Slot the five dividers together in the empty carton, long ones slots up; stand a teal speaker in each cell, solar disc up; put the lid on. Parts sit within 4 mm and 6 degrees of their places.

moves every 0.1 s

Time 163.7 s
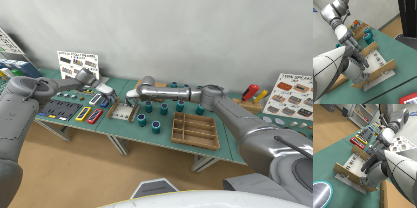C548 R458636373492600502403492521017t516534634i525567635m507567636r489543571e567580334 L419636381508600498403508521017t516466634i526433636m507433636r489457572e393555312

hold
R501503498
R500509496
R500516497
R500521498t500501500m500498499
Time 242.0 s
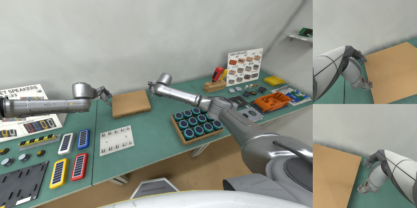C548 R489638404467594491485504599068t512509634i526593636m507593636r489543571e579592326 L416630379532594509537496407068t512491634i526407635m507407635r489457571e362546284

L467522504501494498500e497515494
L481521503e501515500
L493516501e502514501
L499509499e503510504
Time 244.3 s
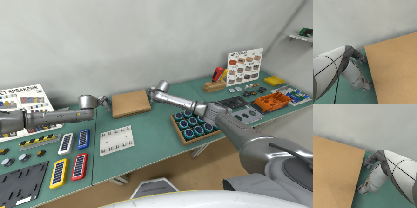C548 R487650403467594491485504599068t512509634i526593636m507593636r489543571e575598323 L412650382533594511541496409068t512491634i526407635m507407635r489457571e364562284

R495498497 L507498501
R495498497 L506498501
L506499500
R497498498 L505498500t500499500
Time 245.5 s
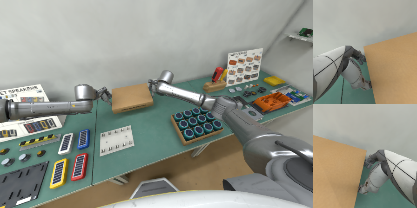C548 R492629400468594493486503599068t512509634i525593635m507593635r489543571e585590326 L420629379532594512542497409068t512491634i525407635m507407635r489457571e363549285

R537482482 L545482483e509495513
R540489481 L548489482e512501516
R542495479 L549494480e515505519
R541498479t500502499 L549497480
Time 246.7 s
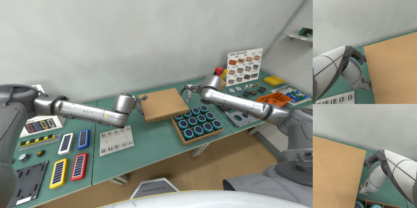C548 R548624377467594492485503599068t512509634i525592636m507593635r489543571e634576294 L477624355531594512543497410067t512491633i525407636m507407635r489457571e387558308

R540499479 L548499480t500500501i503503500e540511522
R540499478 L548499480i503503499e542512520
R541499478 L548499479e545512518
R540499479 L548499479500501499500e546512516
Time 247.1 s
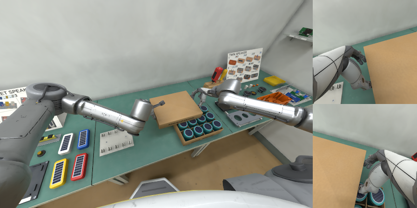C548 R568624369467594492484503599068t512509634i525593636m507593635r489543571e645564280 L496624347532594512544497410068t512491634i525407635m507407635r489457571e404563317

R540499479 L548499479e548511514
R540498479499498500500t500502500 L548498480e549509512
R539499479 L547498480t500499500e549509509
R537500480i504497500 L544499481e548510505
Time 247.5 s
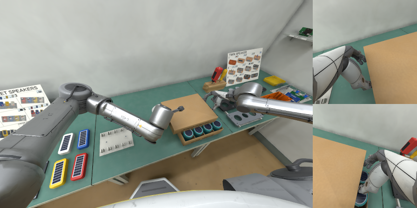C548 R587624361468594492483503599068t512509634i525593636m507593635r489543571e650546268 L515624338532594512544497410068t512491634i525407635m507407635r489457571e424568322

R533501481 L540502483i503503501e544510502
R529503483 L536504485500501499500e539509500
R518505488 L525505489e528506499
R507506493 L515505493
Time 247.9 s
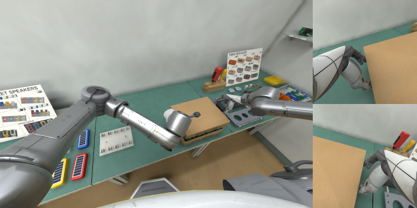C548 R600626356467594491484503599068t512509634i526593635m507593635r489543571e650534263 L529626333532594512544497410068t512491634i525407636m507407635r489457571e439572322

R500504495 L507503497
Li504503500
hold
hold
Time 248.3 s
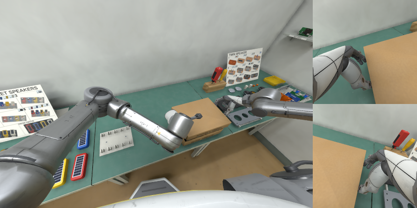C548 R602627355468594491484504599068t512509634i526593635m507593635r489543571e651534263 L530627332532594512544496410068t512491634i525407636m507407635r489457571e440572322

R493503495501499501500 L501503497501501500500
R492507494502499500500 L499509495502501499500
R492509493502498500500 L499511495503501498500t500499500
R492507494503498500500 L500511496503501498500
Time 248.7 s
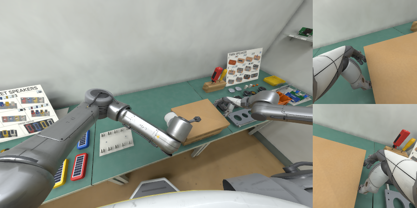C548 R601630354468595493483502599067t512509634i526593635m507593635r489543571e651537262 L529630331532594514545498411068t512491634i526407635m507407635r489457571e440575321

R493505495503499500500i503496500 L501510497503502499500
R494504495502499500500 L502508498503502499500
R495504497 L503505500
R496504499 L504504502e503498501
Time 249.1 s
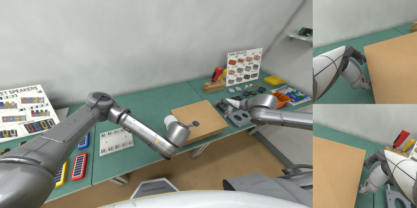C548 R601632354469595496484499599067t512509634i526593635m507593635r489543571e652541260 L529634331533593517545501411068t512491634i526407635m507407635r489457571e440578320

R497503501 L504503504
R496502501 L504501504
R496502499 L504501502t500498500
R497503499 L504501501499501500500
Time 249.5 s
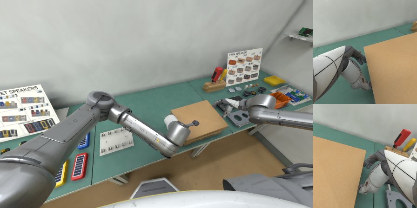C548 R601633355469595496484499599066t512510634i526591635m507593635r489543571e652542262 L530635332533593518545501411068t512492634i525409635m507407635r489457571e441577321

R497505499498499501500 L504502501498501500500
R497507499497499502500i502498499 L504502501497502500500t501497500i504501500
R496507498497499502500t500500499 L503503501497502500500
R495507497497499501500i502499500 L503505500497501500500
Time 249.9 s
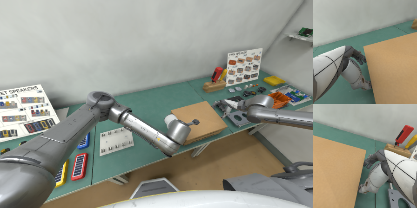C548 R601636355467594493484502599066t512510634i526592635m507593635r489543571e652544264 L530636332532594514545499411067t512491634i525408635m507407635r489457571e441577320

R495507496 L503506499
R496507496t500499500 L502506499
R496506496 L502506499499502500500
R496505497t500498501 L502506499t500499500i504500500m500499500
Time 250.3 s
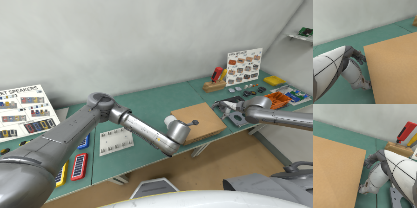C548 R601639355467594491484503599066t512510633i526593635m507593635r489543571e651546264 L530639332531594512545497411067t512490634i526407635m507407635r489457571e441579320

R498503498t499494501i503502501m500503500 L499502498500501499500t499504500i504496500m500495500
R501502499t499491500i503506501m500506500 L496501498t499506500i504494501m500494500
R504499500t499491500i502507501 L494499498t499507500i503494501e494495502
R505493501t500497500i501506500 L492494497i502495500
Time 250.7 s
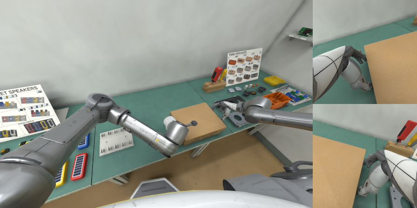C548 R602640355467594491483503598079t511502634i528597636m507598635r489543571e651546265 L529640331532594512544496410077t511495634i529402636m507402635r489457571e439579320

R505483500t500501500i498502499 L492483497i499498500
R503472500500499500500i498500499 L494472497i496500499
R502465499i498499500 L495466497i496501500e497482506
R502465499 L496466498e498481506
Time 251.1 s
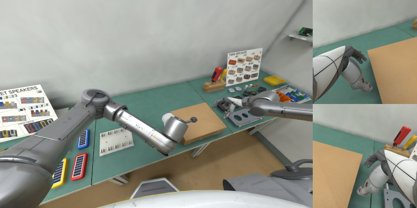C548 R605630356467594491482503598080t511503634i526599635m507599635r489543571e651535264 L526629330532594512544496410080t511497634i526401635m507401635r489457571e436573322

R501473499 L497474498i499501500e499487504
R500482500 L498483498e500491503
R499491500 L499492499
hold
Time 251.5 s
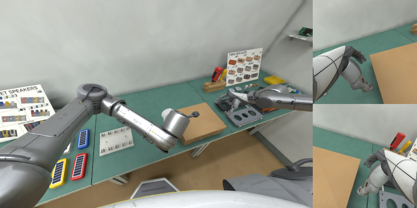C548 R605621356467594491482504598079t511503634i526599636m507599635r489543571e650528263 L525621330532594512544496410080t511497634i526402635m507401635r489457571e436569323

hold
hold
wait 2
R498499498 L498499499
R497499498 L497499499
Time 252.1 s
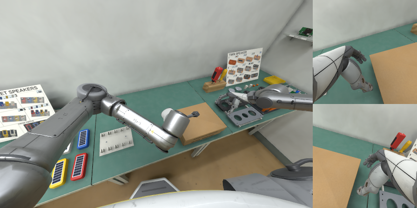C548 R605621356467594490482504598079t511503634i526599636m507599635r489543571e650528263 L525621330532594512544496410080t511497634i525402635m507401635r489457571e436569323

hold
hold
hold
hold
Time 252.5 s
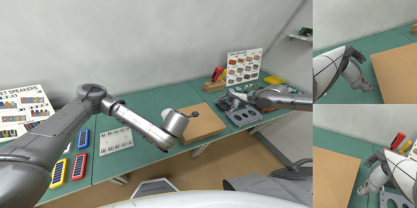C548 R605622356467594490482504598079t511503634i526599636m507599635r489543571e650528263 L525621330532594512544496410080t511497634i525402635m507401635r489457571e435569323

hold
hold
hold
hold
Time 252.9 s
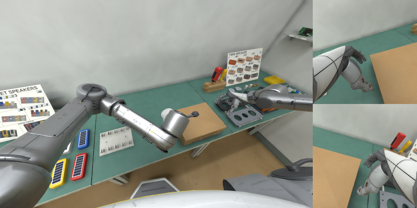C548 R605621356467594490482504598079t511503634i526599636m507599635r489543571e650528263 L525621330532594512544496410080t511497634i525402635m507401635r489457571e435569323

hold
hold
hold
hold
hold
hold
hold
hold
R499499499
done
